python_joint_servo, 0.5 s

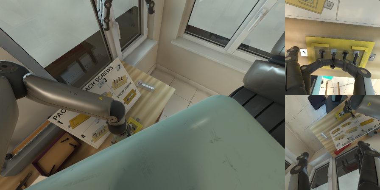R joints 157 23 -125 101 -78 57 65, 459 -153 533, 1 0 -100, 0 100 0, 126, tips 0 -75 145, 23 74 147, 0 74 147, -23 74 147. L joints 86 -2 -125 120 -60 -20 -33, 259 4 26, -2 0 -100, 50 -87 0, 2, tips 0 12 129, 23 -90 139, 0 -7 130, -23 -95 136. Torso joints 850. Camera 114 -30 708, 44 -21 -87, -44 -90 0
right.servo_j([2.739, 0.394, -2.190, 1.764, -1.362, 0.999, 1.132])
right.gripper.move(0.126)
right.move_thumb(0.000, -0.075, 0.145)
right.move_index(0.023, 0.074, 0.147)
right.move_middle(0.000, 0.074, 0.147)
right.move_ring(-0.023, 0.074, 0.147)
left.servo_j([1.501, -0.028, -2.186, 2.101, -1.047, -0.350, -0.568])
left.gripper.move(0.002)
left.move_thumb(0.000, 0.012, 0.129)
left.move_index(0.023, -0.090, 0.139)
left.move_middle(0.000, -0.007, 0.130)
left.move_ring(-0.023, -0.095, 0.136)
torso.move(0.850)

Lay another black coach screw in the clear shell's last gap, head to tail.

left.servo_j([1.487, -0.030, -2.196, 2.085, -1.039, -0.359, -0.582])
left.gripper.move(0.000)
left.move_thumb(0.000, 0.010, 0.128)
left.move_index(0.023, -0.090, 0.138)
left.move_middle(0.000, -0.005, 0.129)
